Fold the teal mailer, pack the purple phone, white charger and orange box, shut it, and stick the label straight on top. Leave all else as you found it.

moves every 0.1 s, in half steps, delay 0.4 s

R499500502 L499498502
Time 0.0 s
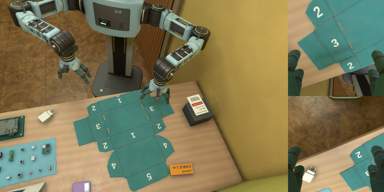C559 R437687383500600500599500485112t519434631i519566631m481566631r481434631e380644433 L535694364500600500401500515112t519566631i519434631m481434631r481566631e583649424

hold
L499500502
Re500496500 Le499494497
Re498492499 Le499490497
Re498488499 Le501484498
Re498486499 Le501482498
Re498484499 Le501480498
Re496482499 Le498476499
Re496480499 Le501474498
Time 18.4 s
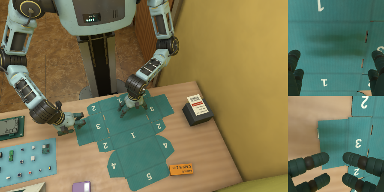C559 R444710327529595512588468536017t519483609i519517609m481517609r481483609e378661379 L509711354500600500593500538112t519566631i519434631m481434631r481566631e547662419

R497546501 L499524502
R499532502 L501518503
hold
R503506499
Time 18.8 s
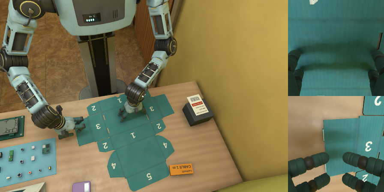C559 R442719326529595512588468536017t519483609i519517609m481517609r481483609e379661380 L509724353500600500593500538112t519566631i519434631m481434631r481566631e545663420

hold
Lt500498501r500498501
hold
hold
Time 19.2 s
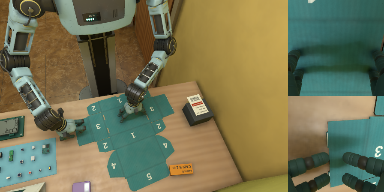C559 R442725326529595512588469536017t519483609i519517609m481517609r481483609e381662380 L509725353500600499593500538112t519567631i519434631m481434631r481567631e545663420

Lr500497501
R501500498 Lt500497501
R501500496
hold
Li500501501
Lm500501501
Lr500497502
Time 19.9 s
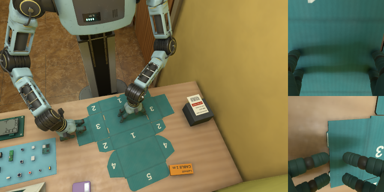C559 R442725326528595512588469536017t519483609i519517609m481517609r481483609e381662380 L509725353500600499593500538112t519567631i519433631m481434631r481567631e545663420

Li500502501
R502508501 Lt500497502
R501524503500502500500
R503530503 Lr500496501
R505522504 Lm500501500
R511508504 Lt500496501
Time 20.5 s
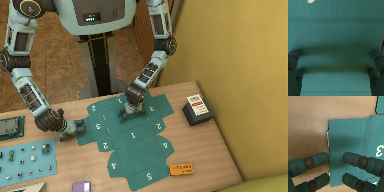C559 R442725325529595512588469536017t519483609i519517609m481517609r481483609e381662379 L509725353500600499593500538112t519567631i519433631m481434631r481567631e545663420

R519502506
R521500507
Lm500502501
Li500503500
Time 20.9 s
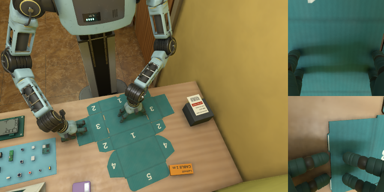C559 R442729326529595512588469536017t519483609i519517609m481517609r481483609e382663380 L509725353500600499593500538112t519567631i519434631m481434631r481566631e545663420

hold
Rt500502500r500502500
Rt500501500i500499500m500499500r500501500 Li500502501r500495502
Rt500503498i500497498m500497498r500504498
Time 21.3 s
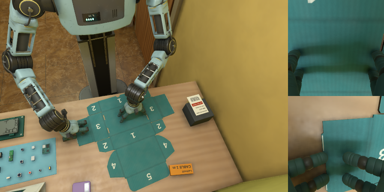C559 R444729327528595511588469536019t519482609i519517609m481517609r481482609e383663380 L509725353500600500593500538112t519567631i519434631m481434631r481567631e545663420

R508498503t500504498i500494497m500494497r500506497
R508494503t500504498 L501516503502500501500t500495501
R509486505t500504498r500506497 Lt500495502
R511480506 Li500502502
R515472507t500503499i500501501m500501501r500504498 Lr500494503
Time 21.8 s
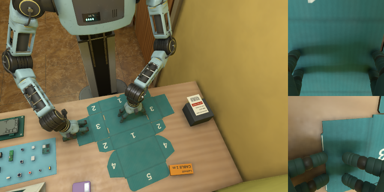C559 R444729327528595511588469536017t519482609i519515608m481515608r481482609e383664380 L509725353500600499593500538112t519567631i519434630m481434631r481567631e545663420

R520466509t500502500r500503499
R526458511i500502501m500502501 Li500502501
R535454514501500498500t500502500i500502501m500502501r500502499e510506501 Lt500494502
R550450521502500494500i500502501m500502501r500503499 Lm500501500r500493502
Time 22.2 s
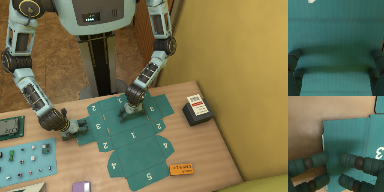C559 R444727327528595511588469536012t519483608i519511606m481511606r481483609e383663380 L509725353500600500593500538112t519567631i519434631m481434631r481567631e545663420

R562448523504500493500
R562452510504500493500t500503499i500499500m500499500r500504498 Li500501500
R554464489t500503499i500500499m500500499r500504498 Lr500492503
R552484452500500500500r500503500
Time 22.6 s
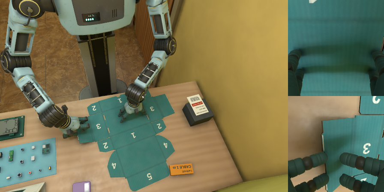C559 R447719328528595511588469536015t519481609i519513607m481513607r481482609e382663380 L509725353500600500593500538112t519566631i519435632m481435631r481568631e545663420

R554506425t500499501i500504501m500504501r500498501
R560524408497500503500r500498502
R561536406497500503500i500503502m500503502
R553558429r500499501 Lt500496501
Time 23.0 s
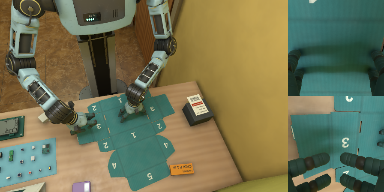C559 R457711328531594513587466535012t519485608i519513607m481513607r481485607e387664378 L509725353500600500593500538112t519565631i519434631m481434631r481566631e545663420

R540576456 Lm500501501
R523578480497500501500 Lt500497502
R510566495
R504542499
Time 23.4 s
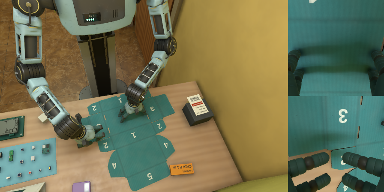C559 R467716314530595513588468536017t519483609i519517609m481517609r481484609e400663367 L509725353500600500593500538112t519565631i519434631m481434631r481566631e545663420

R507522504 Lr500492502
R515506505 Li500501500
R520502509
R516500508
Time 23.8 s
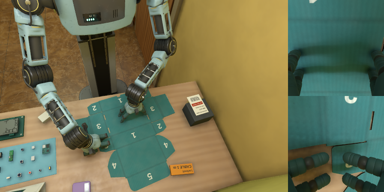C559 R471727310529595512588468536017t519483609i519517609m481517609r481484609e409662363 L509725353500600500593500538112t519566632i519434631m481434631r481566631e545663420

Lt499497500
Lr500494502
hold
Li500500501r500495502
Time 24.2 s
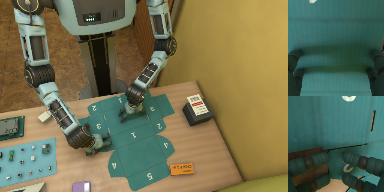C559 R473729311529595512588469536017t519483609i519517609m481517609r481484609e411662363 L509725353500600500593500538112t519566632i519434631m481434631r481565631e545663420

R504502501
Lt500497502m500499500
Lm500499500
R504500501t500501500
R506496502 Lr500495503
R508490503r500502500 L499518502
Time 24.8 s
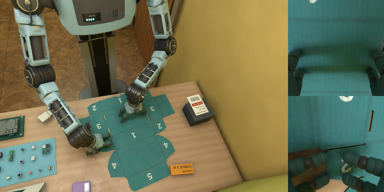C559 R474729311529595511588469536018t519483609i519517609m481517609r481483609e411662363 L509725353500600499593500538112t518566631i519434631m481434631r481565631e545663420

R509484505t500502500 Lt500496501i500499500m500501500r500496502
R513478506
R516470508
R524462510t500504499r500504498
R531456515
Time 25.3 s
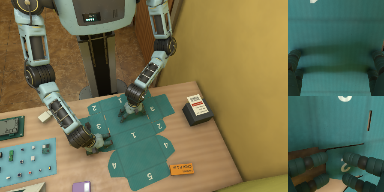C559 R474728311529595511588469536019t519482610i519517609m481517609r481482610e411662363 L509725353500600500593500538112t518566631i519435632m481433631r481566632e545663420

R544452521501500496500t500505498 Li500500499
R561450527503500492500r500504497
R577458534506500487500t500505498r500503498 Lt500496502i500501500
R592476539508502484500r500499500 Lr500493502
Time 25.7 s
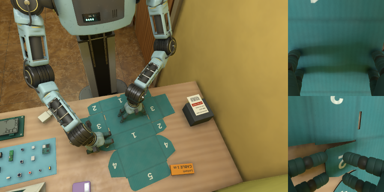C559 R475723311529595511588469536019t519481610i519517609m481517609r481481611e410662363 L509725353500600500592500538112t518566631i519433631m481434631r481566631e545663420

R594502540508502484500t500501502
R587528537508502484500t500498503r500496503 Li500502501
R572550530507500485500t500497504r500495504 Li500503501
R554566522506500487500t500495504r500494505
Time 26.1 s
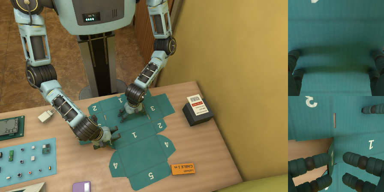C559 R485714316533594513586465536014t519487606i519517609m481517609r481487606e413662363 L509725353500600500592500538112t518567631i519433630m481434631r481567631e545663420

R537560515503500491500t500496503r500498502 Li500504502m500502501r500493503
R522546509t500496502r500499500
R503508503498500499500t500498500r500500499 Li500504502
R485458495496500505500t500499499 Li500505502m500502501
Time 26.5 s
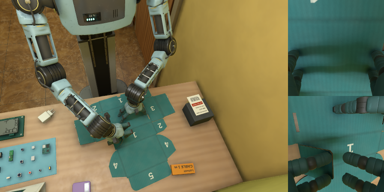C559 R499718322540590517583456534014t519486609i519517609m481517609r481484609e421662365 L509725353501600500592500538112t519566631i519432630m481433631r481566631e545663420

R463422490494500511500r500501500
R447410489493500515500t500500499e459504497
R427428499494500517500 Li500505502m500502501
R408456516494500517500
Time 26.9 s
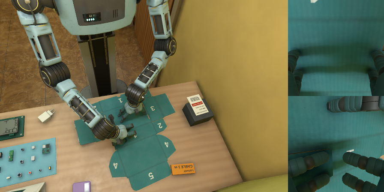C559 R503724323543589518582454534018t519483610i519517609m481517609r481483609e425662366 L509725353500600500592500538112t519566631i519432630m481433631r481566631e545663420

R399484538495500515500 Li500506502m500503501
R399504557496500513500
R404516573
R409522583 Li500506502
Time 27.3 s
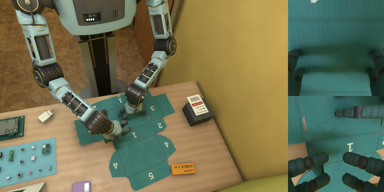C559 R493710322536592514585462535018t519483609i519517609m481517609r481483609e418663365 L509725353500600500592500538112t519566631i519433631m481433631r481567631e545663420

R411526589 Lr500492502
R415526592
R417528592e409490577
R417528590e411480578 Lt500496501i500507503r500492503
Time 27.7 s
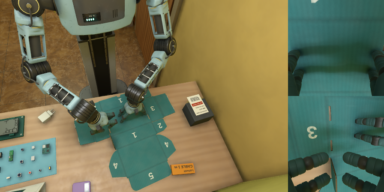C559 R476711331530595510588468536018t519483609i519517609m481517609r481483609e403666372 L509725353500600500592500538112t519566631i519433631m481434631r481567631e545663420

R425540578e423476571 Lm500502502
R442558561
R461570540
R480566521
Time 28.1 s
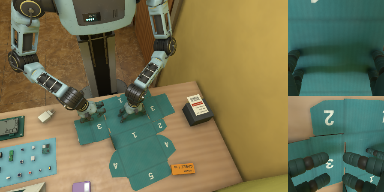C559 R462715347530595511588469536018t519483609i519517609m481517609r481483609e387666385 L509725353500600500592500538112t519566631i519433631m481434631r481566631e545663420

R493550508
R503528503 Lt500496502
R511512504
R519504506 Lm500503500
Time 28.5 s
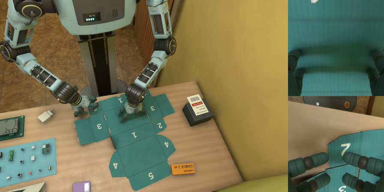C559 R453723356530595511588468536018t519483609i519517609m481517609r481483609e376663395 L509725353500600499592500538112t519566631i519433631m481434632r481566631e545663420

R521500507 Li500507503
R516500503t500500501
hold
Lt500495502
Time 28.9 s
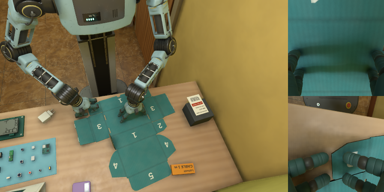C559 R453729358529595511588469536018t519483609i519517609m481517609r481484609e376663396 L509725353500600499592500538112t519566631i519434631m481434632r481566631e545663420

Rt500501500 Li500508502
Lm500502501
Rt500502500
R508498503
R509494503r500500499 Lm500502501
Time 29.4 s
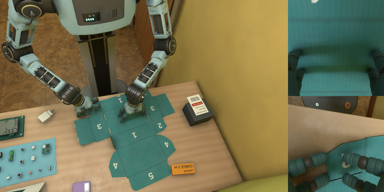C559 R454729358529595511588469536018t519482609i519517609m481517609r481483609e378664396 L509725353500600500592500538112t519567631i519434631m481434631r481566631e545663420

R511488504
R511482504t500503499r500501499 Lt500494502
R514472503 Li500507503
R520466504t500504498r500502499
R527458509 Lm500501501
R535452514t500505498
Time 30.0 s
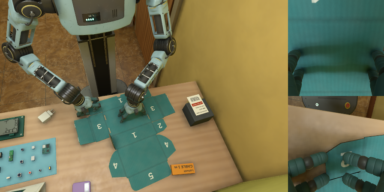C559 R455728358529595511588469536019t519481610i519517609m481517609r481482609e378664396 L509725353500600500592500538112t519567631i519434631m481434631r481566631e545663420

R549450518503500497500t500502499e527514501
R562450523505500491500t500499500e537518502 Lr500493503
R577462530507500485500r500500501e546522507
R585482535508500484500 Lt500495501
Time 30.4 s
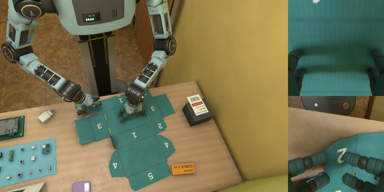C559 R457723359529595511588469536018t519483610i519517609m481517609r481483609e378664396 L509725353500600500593500538112t519566631i519435631m481435631r481566631e545663420

R586508533508500484500t500499500 Li500506502
R580534531508500484500 Lr500494502
R563552525504500487500 Lm500501500
R545560517504500489500 Lt500497501
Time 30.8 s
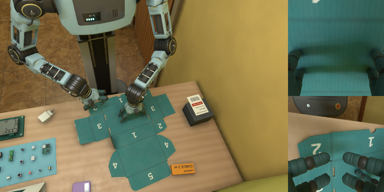C559 R467715363533594513587465535017t519484609i519517609m481517609r481483609e384667396 L509725353500600500593500538112t519566631i519434631m481434631r481565631e545663420

R526554511 Lt500497502
R515540505
R508522503 Lt500497502
Lr500494502
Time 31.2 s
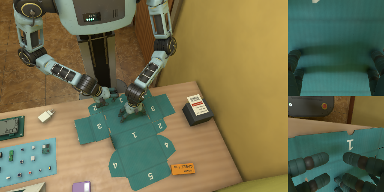C559 R480718369541590517583456534017t519483609i519517609m481517609r481483609e392670397 L509725353500600499593500538112t519565631i519434631m481434631r481565632e545663420

Lt500497501
Li500505502
Lt500498501
Lm500500501
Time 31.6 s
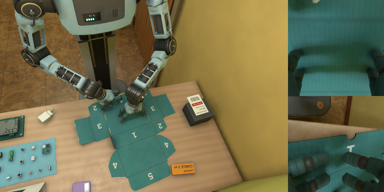C559 R484725370544588518582453533017t519483609i519517609m481517609r481483609e394671398 L509725353500600500593500538112t519565631i519435631m481434631r481566631e545663420

Lr500495502
hold
R498502499
hold
Li500504502m500500499
R501502498 Lt500498500
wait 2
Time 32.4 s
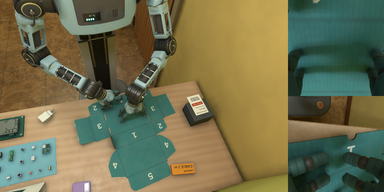C559 R484726370544588518582453533017t519483609i519517609m481517609r481483609e394671398 L509725353500600500593500538112t518566632i519435631m481434632r481566631e545663420

hold
R480470491498500506500 Lt501499500i500504501
R454444480497500509500
R420446467495500515500e450484492 Lt500499501r500495501
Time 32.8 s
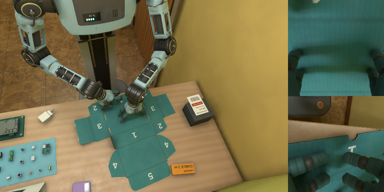C559 R484726370544588518582453533017t519483609i519517609m481517609r481483609e394671398 L509725353500600500593500538112t518565631i519434632m481434631r481566631e545663420

R396468459495500515500e437476492
R381490452494500517500e427468492 Lt500499501
R380504449494500517500e427464491 Lm500500501r500495502
R397528455493498515500e441468493
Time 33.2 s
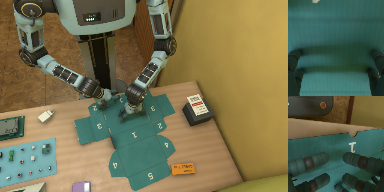C559 R481722369542589517583455534017t519483609i519517609m481517609r481483609e392670397 L509725353500600500593500538112t519565631i519434631m481434631r481566631e545663420

R421552465496498511500e463478498
R452562480e484492503
R478556491499500504500e499500504 Lt500499501
R496536499 Li500503501
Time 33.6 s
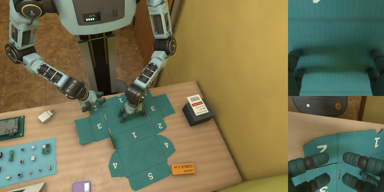C559 R460719360533594513587465535017t519483609i519517609m481517609r481483609e381666396 L509725353500600500593500538112t519566631i519435631m481434631r481566631e545663420

R508518503
R517506506
R523502508
R519502506 Li500502502
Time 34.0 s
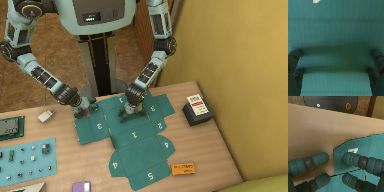C559 R452728357529595512588468536017t519483609i519517609m481517609r481483609e376663396 L509725353500600500593500538112t519566631i519435631m481434631r481566631e545663420

Rt500500501
R506502502r500499501 Li500502501
Lr500495503
Rt500499501
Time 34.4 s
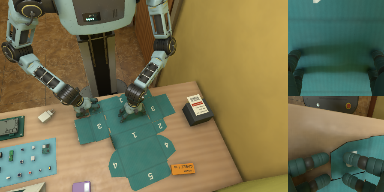C559 R454729358529595512588469536017t519483608i519517609m481517609r481484609e378664396 L509725353500600500593500538112t519566631i519435631m481434631r481566631e545663420

Rr500498501 Lm500500499
R504500501 Lt500498500
R506498502
R508494503 Li500501501r500494502
R509488503 Lm500501500r500494501
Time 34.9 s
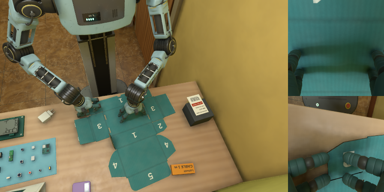C559 R455729358529595512588469536017t519484609i519517609m481517609r481484609e379664396 L509725353500600500593500538112t519566631i519435631m481434631r481566631e545663420

R511482504
R515474505r500501500 Lm500501501
R520466509t500502499r500502499
R528458511t500503498r500503498 Li500502500
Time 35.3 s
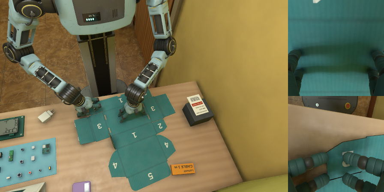C559 R455729358529595512588469536018t519483610i519517609m481517609r481482610e379665396 L509725353500600500593500538112t519566631i519434631m481434630r481566632e545663420

R539452515501500498500t500504498r500504498 Lm500501501
R554448520502500494500t500505498r500505498
R573454527506500489500t500502499r500507498
R586468533508500484500r500506498
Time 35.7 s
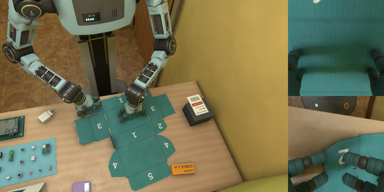C559 R456726359528595512588469536021t519480611i519517609m481517609r481480611e379665396 L509725353500600500593500538112t519566631i519434631m481434630r481566631e545663420

R587490535508500482500r500501500e551522513 Lr500494503
R583518534508500482500t500499501e551522519 Lt501497502m500502501
R573540528507500485500 Li500502501
R558556523504500487500
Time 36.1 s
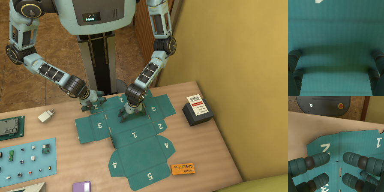C559 R462717362530595512588468536017t519484609i519517609m481517609r481481609e382666395 L509725353500600500593500538112t518567630i519434631m481433631r481566631e545663420

R539556515503500491500r500499500 Lm500502501
R524546510
R511528504 Lm500503501
R506514502 Lt500497501i500502502
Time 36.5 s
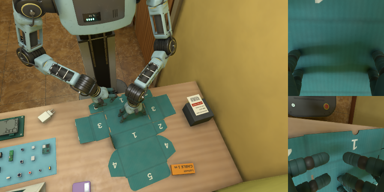C559 R478718368540590517584457534017t519483609i519517609m481517609r481484609e391670397 L509725353500600500593500538112t519567631i519434631m481433631r481566631e545663420

hold
Lt500496501
hold
hold
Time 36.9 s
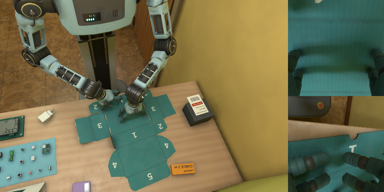C559 R484725370543588518582453533017t519483609i519517609m481517609r481483609e394671398 L509725353500600500593500538112t519567631i519434631m481433631r481566631e545663420

R472482489496500505500 Lm500503501
R444464477494502511500 Li500503500r500495501
R418464466493502515500
R407474463495502515500
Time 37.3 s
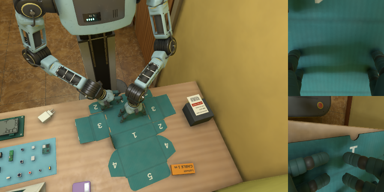C559 R484726370543588518582453533017t519483609i519517609m481517609r481483609e395671399 L509725353500600500593500537112t519566631i519434632m481433631r481566631e545663420

R403488461495500515500e443476494 Lm500504502
R403498461495500515500
R411518464496500513500
R422534468496500511500
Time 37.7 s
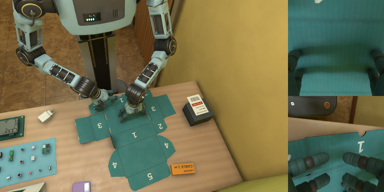C559 R477722367540591515584458534017t519483609i519517609m481517609r481483609e389670398 L509725353500600500593500538112t519566631i519434631m481433631r481566631e545663420

R448532478 Lr500495503
Li500503502
Lm500505502
R498502499 Lr500494502
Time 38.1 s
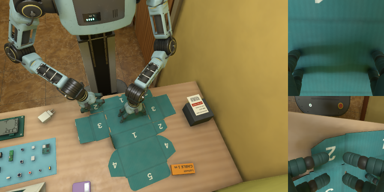C559 R458722360531594512588466535017t519483609i519517609m481517609r481483609e380665397 L509725353500600500593500538112t518567631i519434631m481433631r481566631e545663420

Lt501495502
hold
R503510499
R503524499499500502500
R504530499
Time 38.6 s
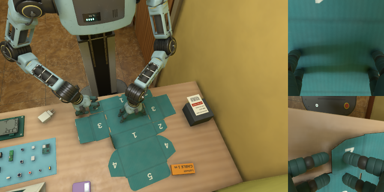C559 R453725358529595511588469535017t519483609i519517609m481517609r481483609e376663396 L509725353500600499593500538112t518567631i519434631m481434631r481566631e545663420

R508522503
R513510504 Lt500495502
R517502506 Lm500505501
R517500506 Lr500494502
